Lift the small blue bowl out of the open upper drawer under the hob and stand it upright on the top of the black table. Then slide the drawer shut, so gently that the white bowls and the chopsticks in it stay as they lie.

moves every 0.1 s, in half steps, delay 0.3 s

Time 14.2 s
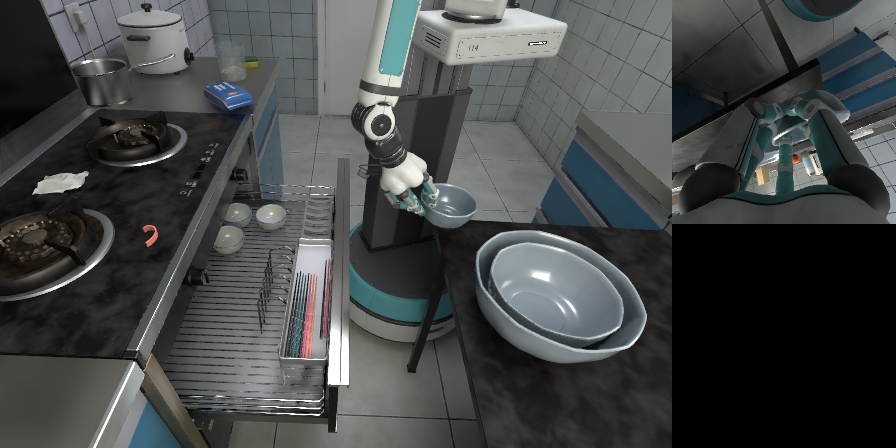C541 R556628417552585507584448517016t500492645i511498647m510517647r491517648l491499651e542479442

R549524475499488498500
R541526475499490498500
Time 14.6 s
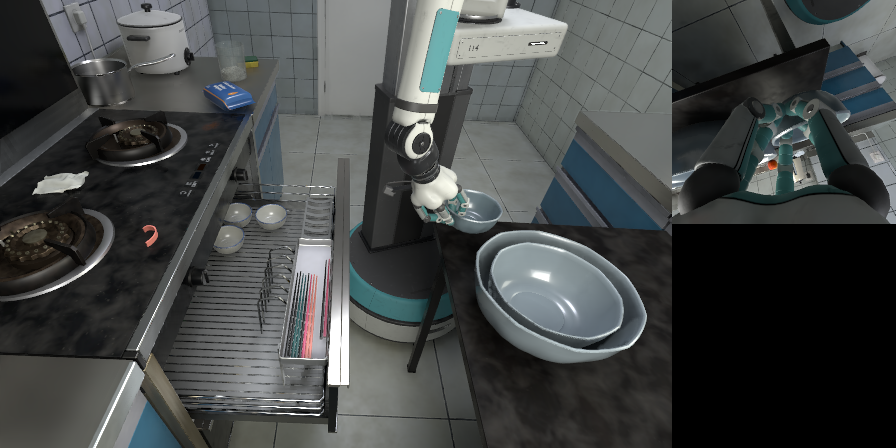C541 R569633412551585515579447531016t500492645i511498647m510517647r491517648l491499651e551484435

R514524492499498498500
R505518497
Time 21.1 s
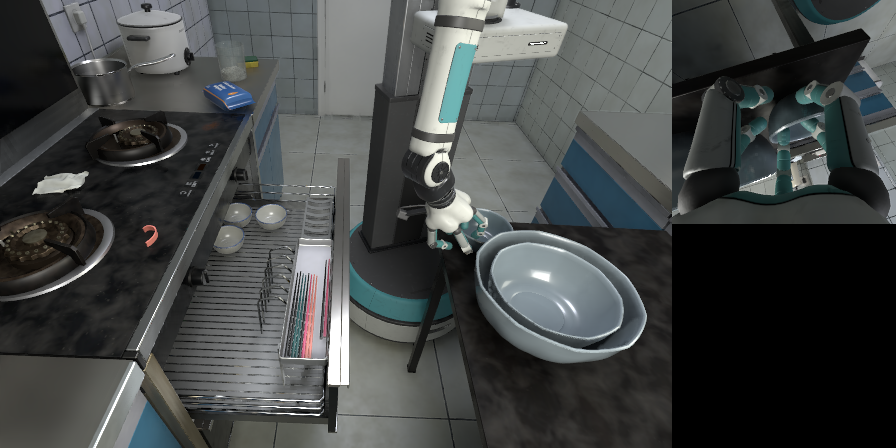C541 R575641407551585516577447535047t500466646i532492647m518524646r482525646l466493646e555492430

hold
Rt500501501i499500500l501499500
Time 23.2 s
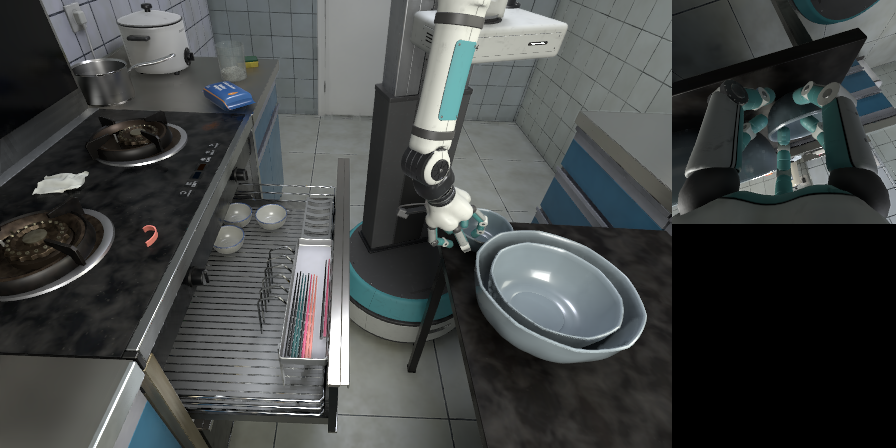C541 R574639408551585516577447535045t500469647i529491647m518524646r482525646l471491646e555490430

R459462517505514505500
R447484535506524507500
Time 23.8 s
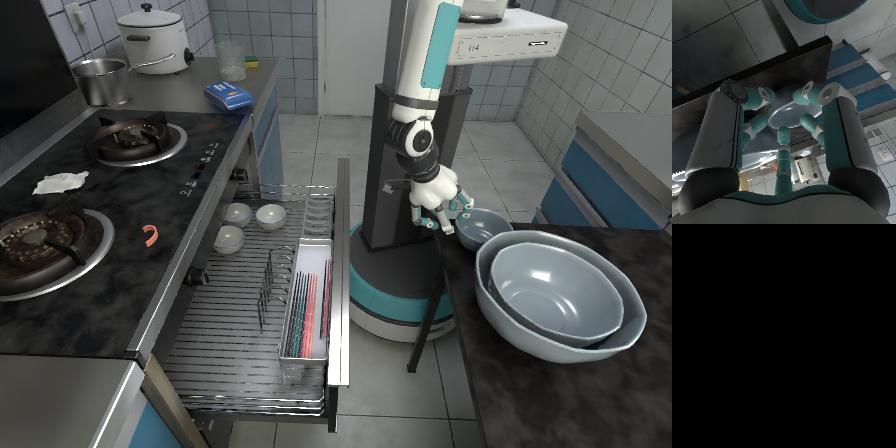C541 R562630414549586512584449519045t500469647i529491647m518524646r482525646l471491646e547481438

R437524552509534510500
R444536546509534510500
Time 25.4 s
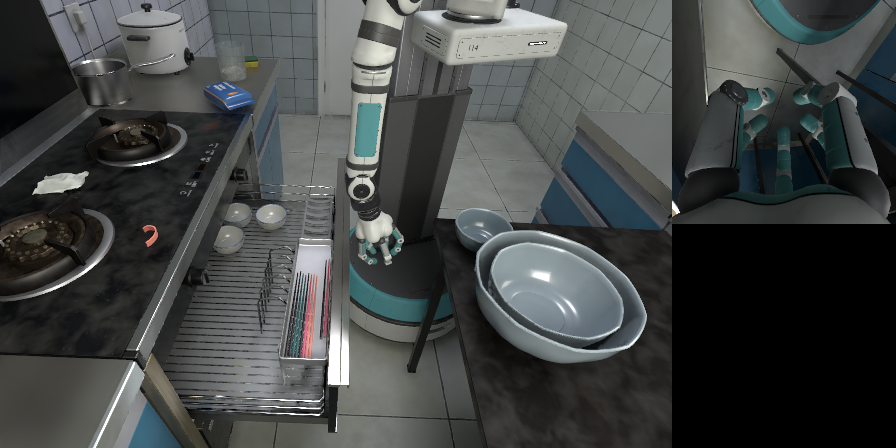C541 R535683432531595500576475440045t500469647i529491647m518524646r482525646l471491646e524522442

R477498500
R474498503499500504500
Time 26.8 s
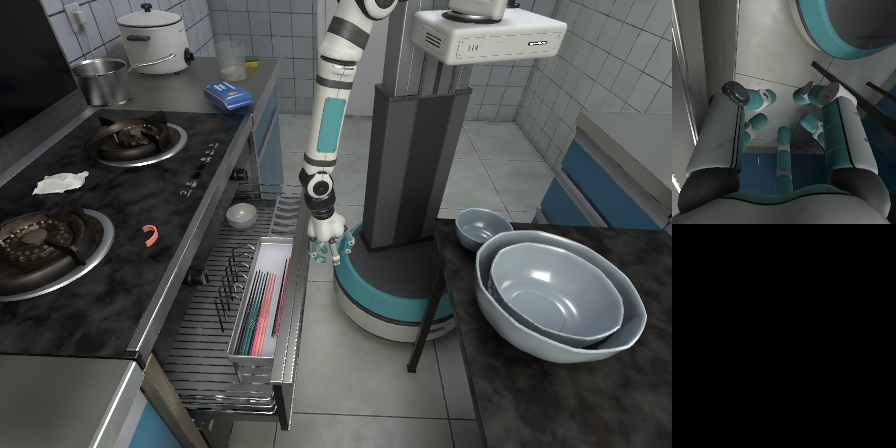C541 R496684433516599500578487439044t500471646i529491647m518524646r482525646l471490647e513526454

R413494500501498512500
R415494500501498512500
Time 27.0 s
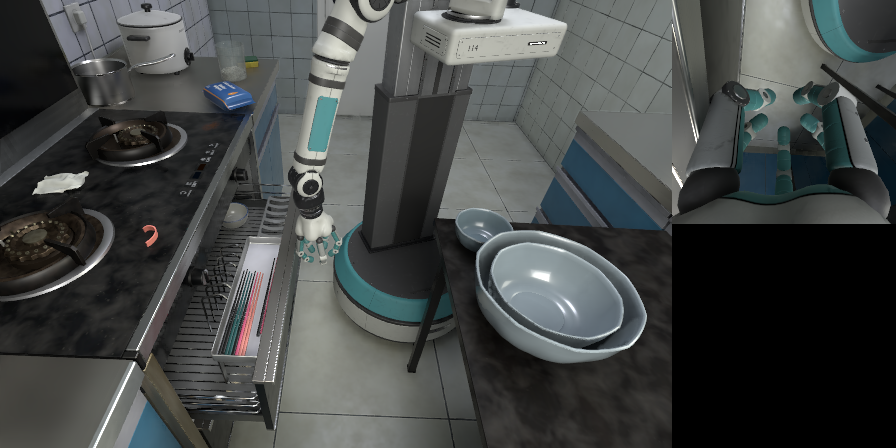C541 R488684433512599500579491439044t500470647i529491647m518524646r482525646l471491647e512528456

R415494500499498513500
R421494498499498511500
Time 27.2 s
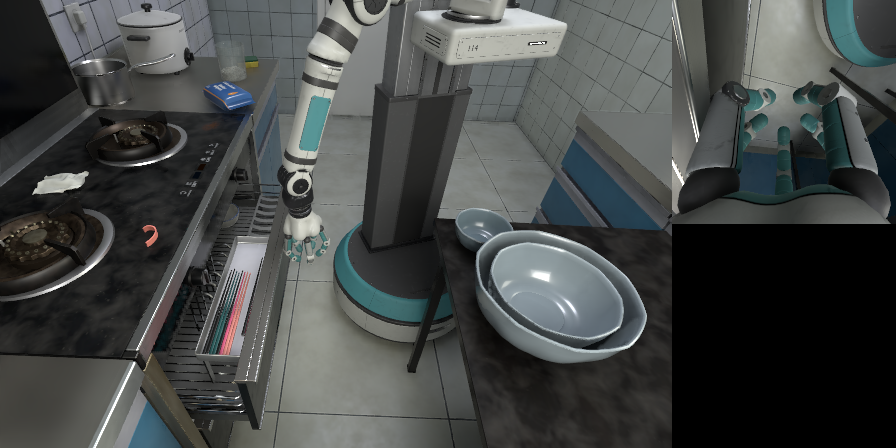C541 R479684433508600500579494439044t500471646i529491647m518524646r482525646l471491647e511530458

R425492499500498508500t500497501
R435492498
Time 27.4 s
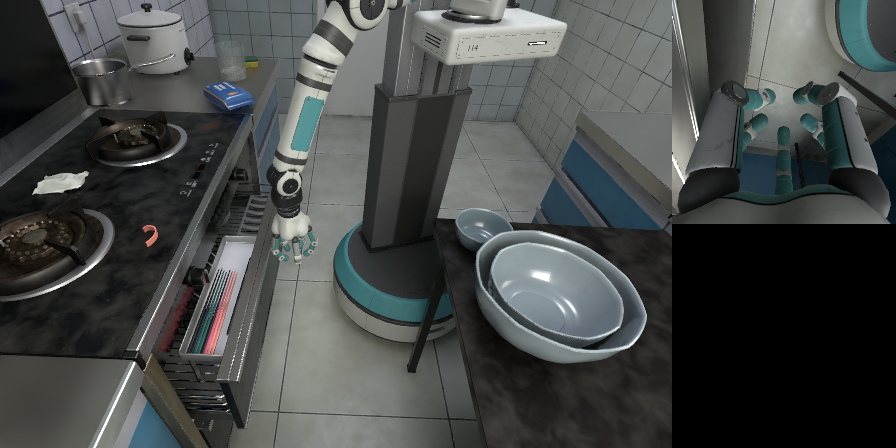C541 R470685433503600500580497440044t500470646i529491647m518524646r482525646l471491647e510533461

R444492500t500497500
R454494500
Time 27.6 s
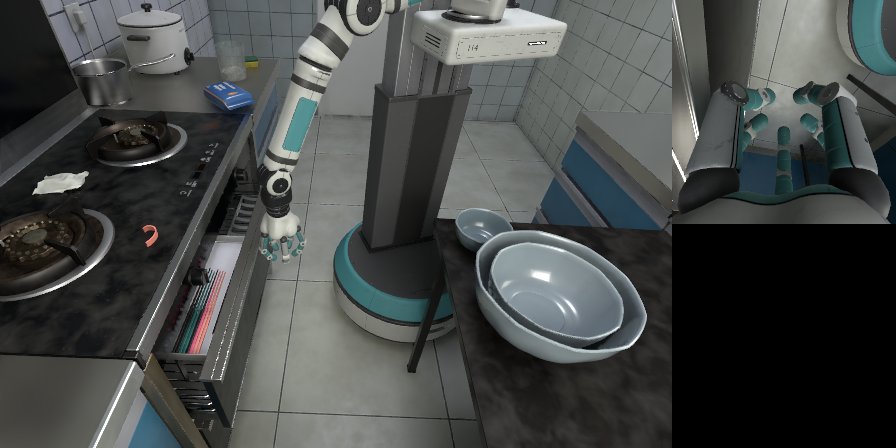C541 R462685434501600500580499440045t500470647i529491647m518524646r482525646l471491647e509536462

R463494500
R471494499
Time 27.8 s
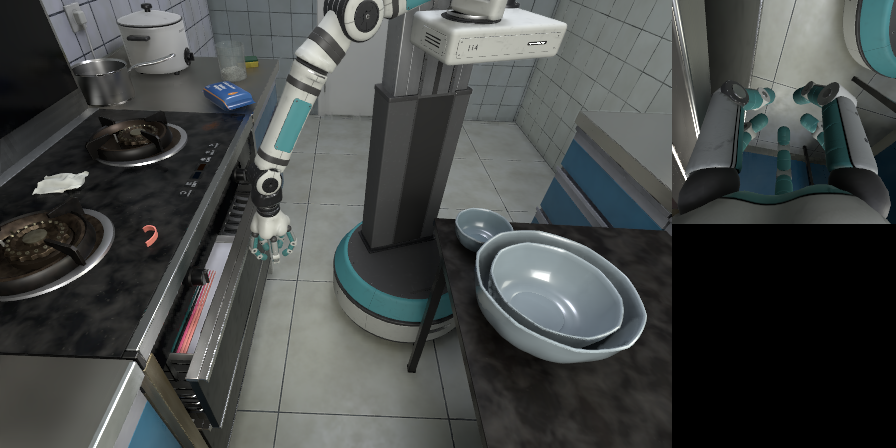C541 R457684434500600500580500440045t500469647i529491647m518524646r482525646l471491647e509540464

R477494500
R479494499
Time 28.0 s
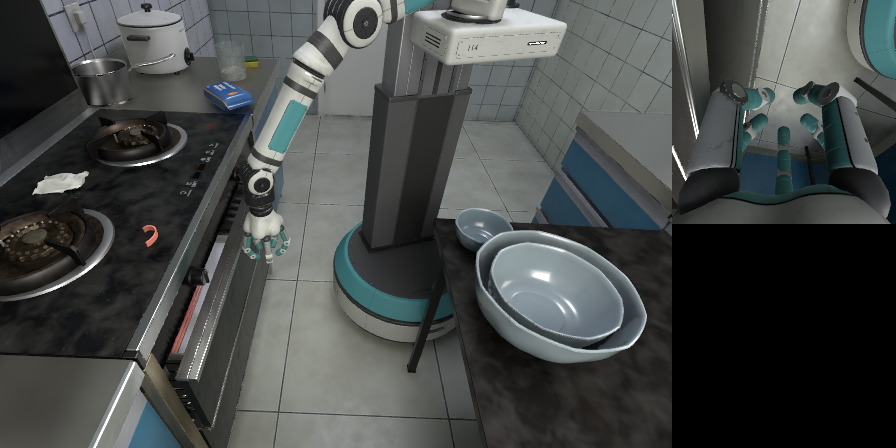C541 R453684434500600500580500440045t500469646i529491647m518524646r482525646l471491647e509543466

R484494500
R487496499t500500501
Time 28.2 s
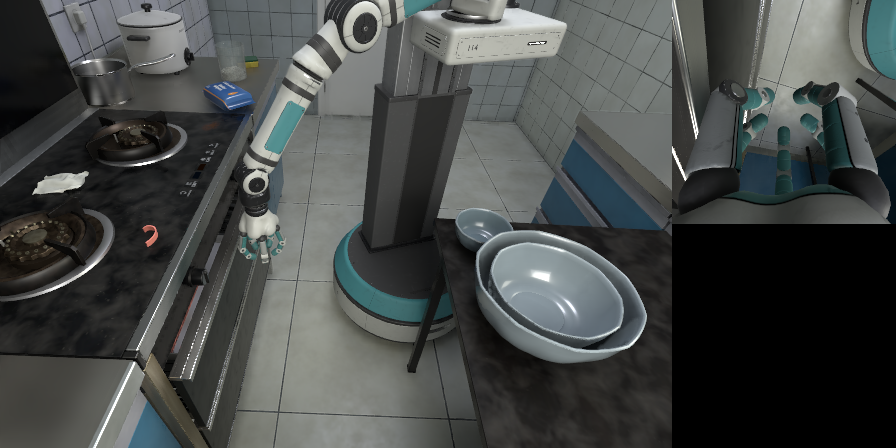C541 R450684434500600500580500440046t500468646i529491647m518524646r482525646l471491647e509545466

R494500500t500502500
hold
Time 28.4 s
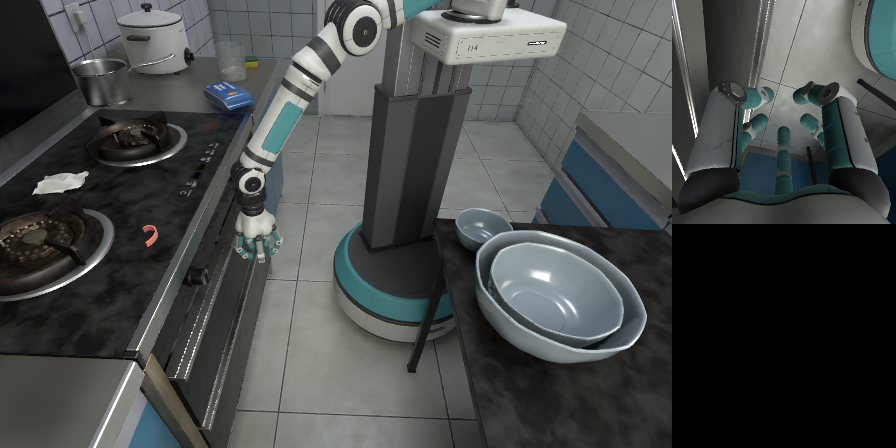C541 R448684434500600500580500440047t500467647i529491647m518524646r482525646l471491647e509546467

R496496501500500500500
R498496501
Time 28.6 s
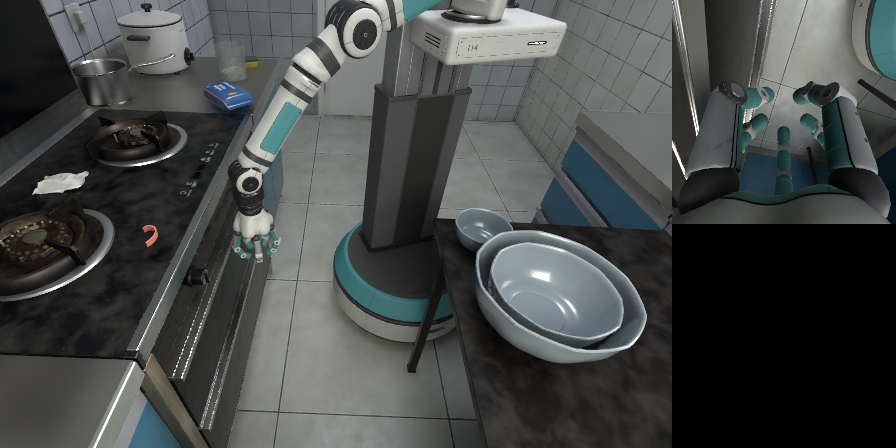C541 R447684434500600500580500440045t500469647i529491647m518524646r482525646l471491647e509548467

hold
R500496500t500497500i501499500m501501500r499501500l498499500
R506496500t500493500i505498500m503504500r497504500l495498500
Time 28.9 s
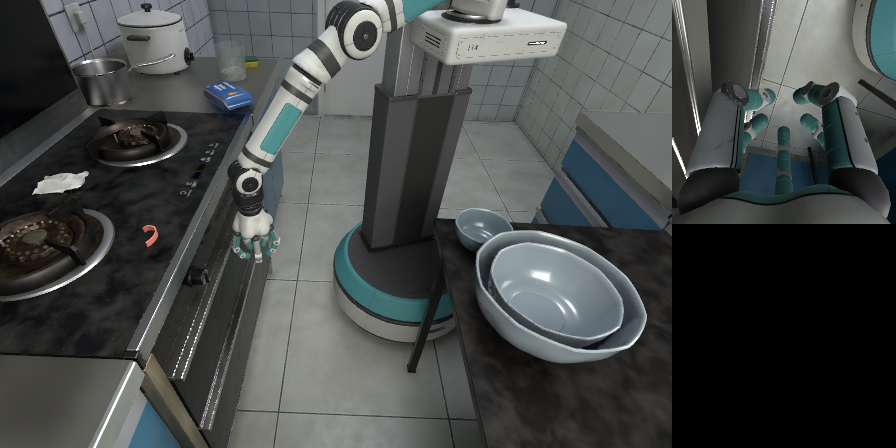C541 R447684434500600500580500440044t500470646i529491647m518524646r482525646l471491647e509548467

R516496500t500488500i508497500m505507500r495507500l492497500
R535494499t500485500i510497500m506509500r494509500l490497500
R554490500t500488500i511496500m507509500r494509500l489497500
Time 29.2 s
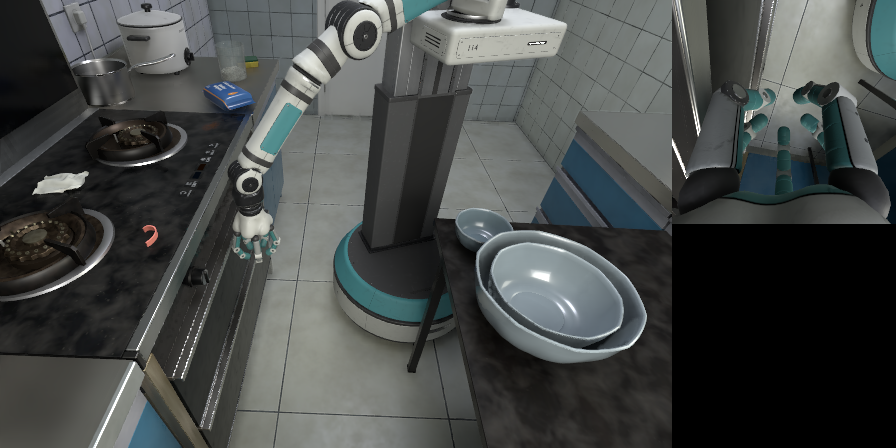C541 R448684434500600500580500440048t500468646i530490647m519526646r481526646l470490647e509547467

R564474500t500495500
R571460502
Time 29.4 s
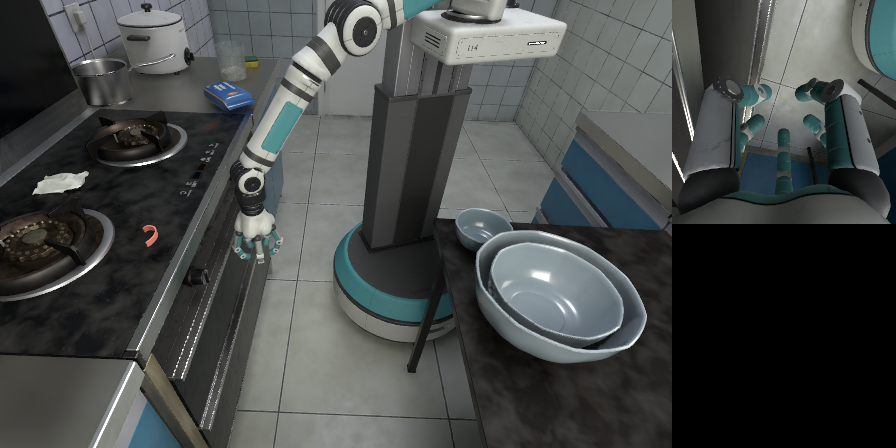C541 R451684434500600500580500440062t500458646i536488647m522530646r477531646l464488647e509543466

R573448501t500501500m501502500
R568444501
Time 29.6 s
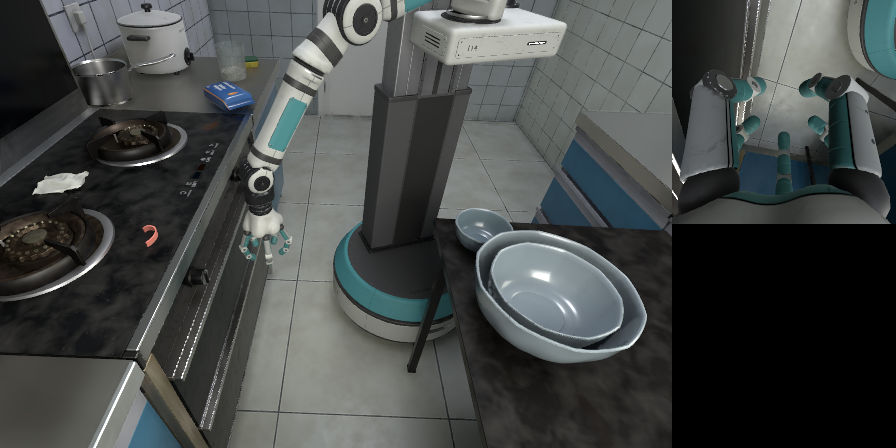C541 R458681433500600500580500440074t500453646i542486647m526535647r474535646l458487647e508535463

R558450501
R546460502
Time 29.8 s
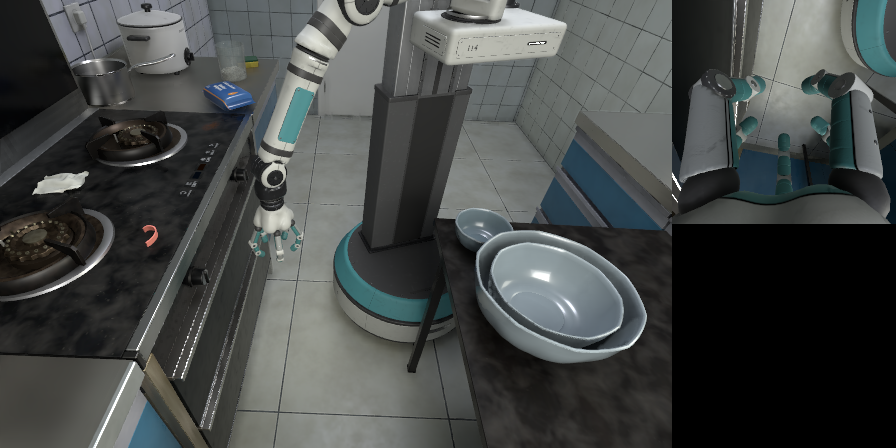C541 R466676433499600500580500440076t500453646i544486647m527537647r473537646l457486647e509525461

R531472500
R520482499
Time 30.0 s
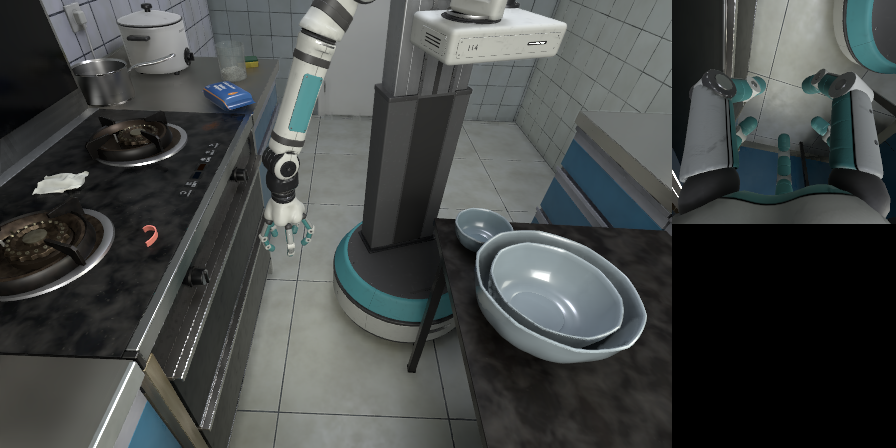C541 R472670433499600500580501440076t500454647i544486647m527537647r473537646l456486647e510516459

R511492501
hold
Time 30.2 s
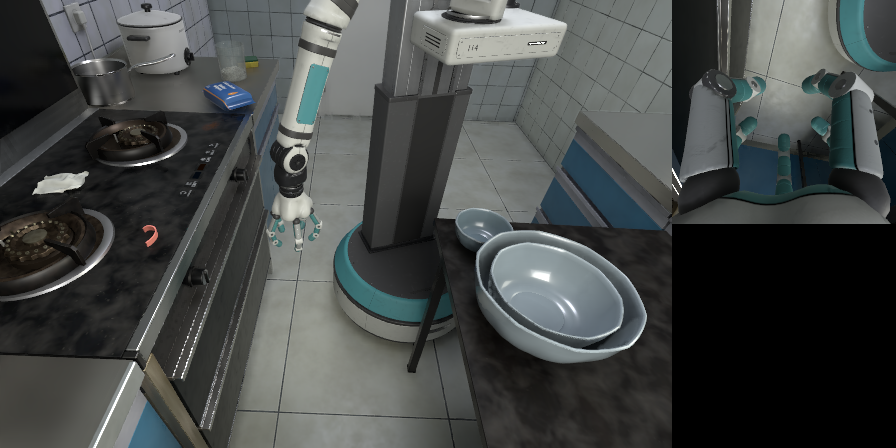C541 R476667433499600500580500440076t500454647i544486647m527537647r473537646l456486647e511512458

hold
hold
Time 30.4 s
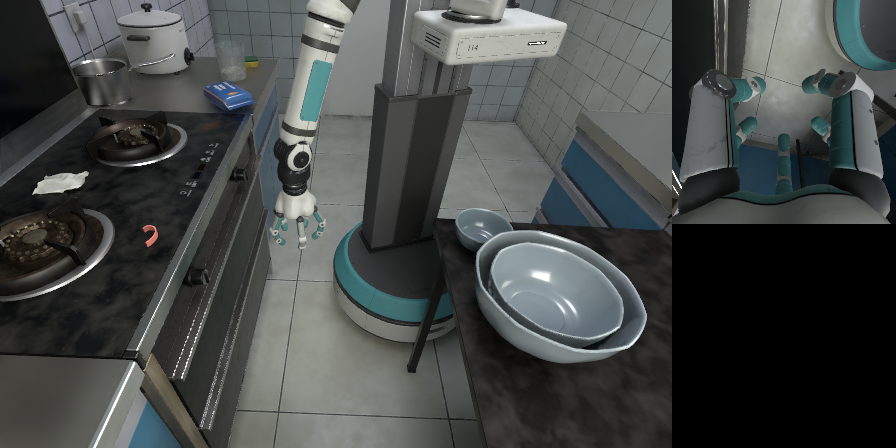C541 R477666433500600500580500440076t500454647i544486647m527537647r473537646l456486647e512511457

hold
hold
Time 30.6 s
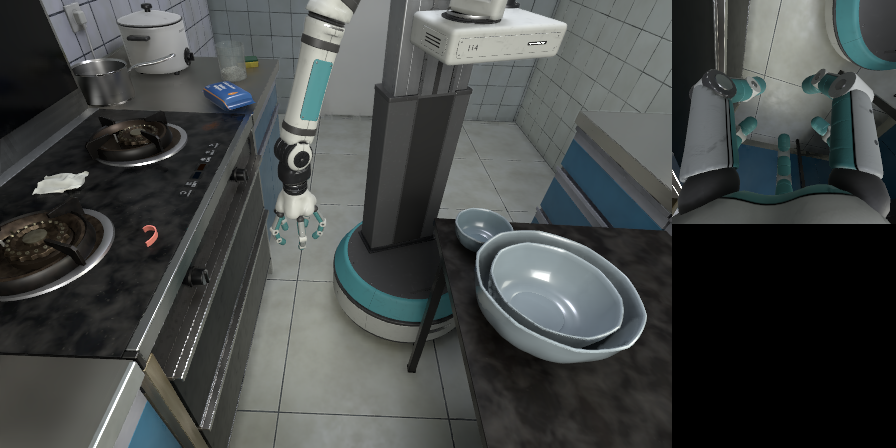C541 R477666433500600500580500440076t500454647i544486647m527537647r473537646l456486647e512511457

hold
hold
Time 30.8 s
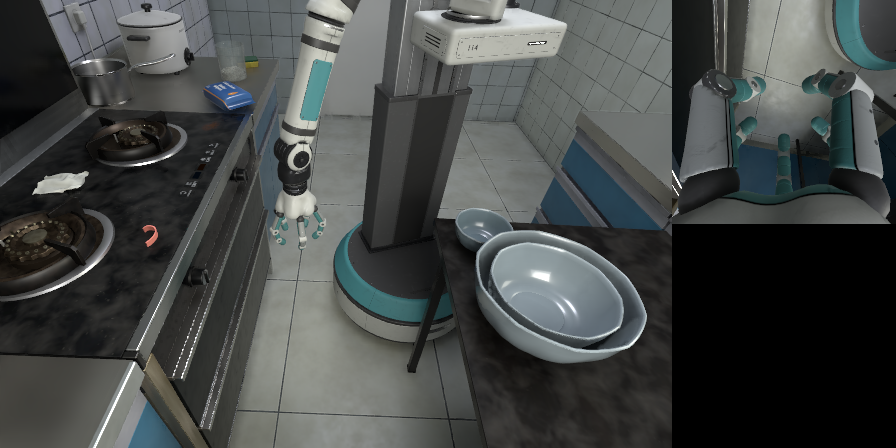C541 R477666433500600500580500440076t500454647i544486647m527537647r473537646l456486647e512511457

hold
hold
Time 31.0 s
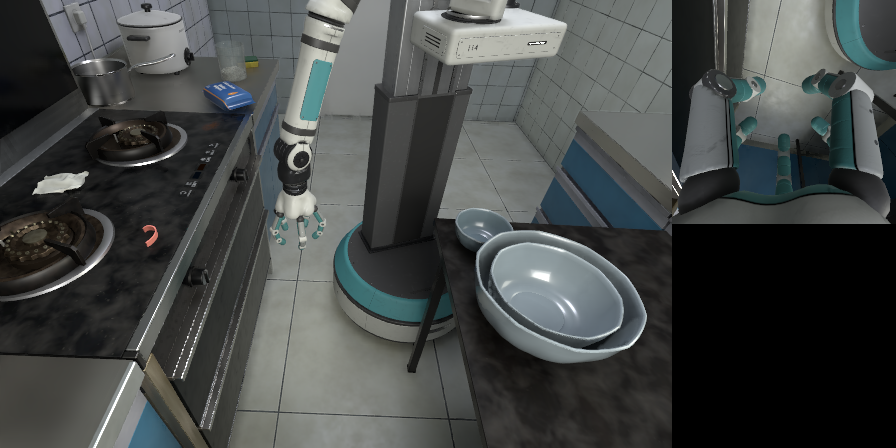C541 R477666433500600500580500440076t500454647i544486647m527537647r473537646l456486647e511511457

hold
hold
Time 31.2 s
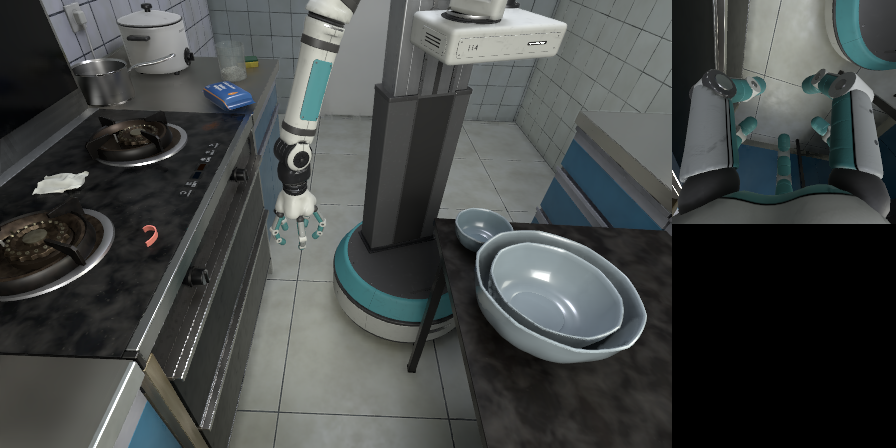C541 R477666433500600500580500440076t500454647i544486647m527537647r473537646l456486647e511511457

done
